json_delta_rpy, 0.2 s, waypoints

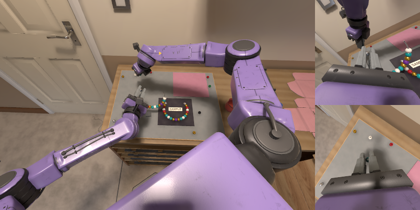R 643 -259 922, 49 4 -87, 16 -99 4, 14. L 494 -193 972, 72 -68 -14, -63 -56 -54, 13. Base. Head -32 58. Camera 108 -37 1504, 44 -28 -85, -54 -84 0

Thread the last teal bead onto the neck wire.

{"right": {"position": {"x": -72.1, "y": -1.5, "z": 30.0}, "rotation": {"roll": -0.8, "pitch": 2.6, "yaw": -0.3}, "grip": 0.00}, "left": {"position": {"x": 0.0, "y": 0.2, "z": 0.1}, "rotation": {"roll": -0.1, "pitch": 0.0, "yaw": 0.0}, "grip": 0.00}, "head": {"pan": 0.4, "tilt": 0.0}}
